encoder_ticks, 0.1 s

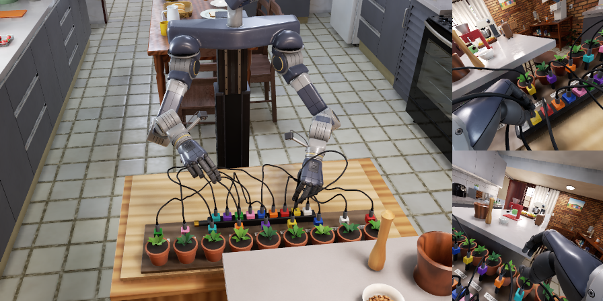R joints 24 58 -29 73 53 -59 3, 704 -139 266, 35 49 -80, 87 15 47, 26, tips 15 27 124, 24 67 125, 6 68 125, -10 40 66, -21 39 60. L joints 29 54 -47 73 45 -63 17, 665 137 126, 9 -33 -94, -98 12 -13, 0, tips 15 -37 125, 23 -48 125, 6 -55 127, -10 -41 60, -22 -40 54. Torso joints 626. Base. Camera 1816 -194 1125, -82 7 -56, 9 100 -2
2321,2708,1723,2881,2645,1382,2082,26,15,27,124,24,67,125,6,68,125,-10,40,66,-21,39,60,2378,2667,1511,2880,2565,1326,2246,0,15,-37,125,23,-48,125,6,-55,127,-10,-41,60,-22,-40,54,626,0,0,2048

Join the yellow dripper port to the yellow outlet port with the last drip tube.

2321,2708,1723,2881,2646,1382,2082,26,15,27,124,24,67,125,6,68,125,-10,40,66,-21,39,59,2378,2664,1511,2878,2564,1330,2243,0,16,-46,123,23,-46,124,6,-49,124,-10,-41,59,-22,-40,55,626,0,0,2048
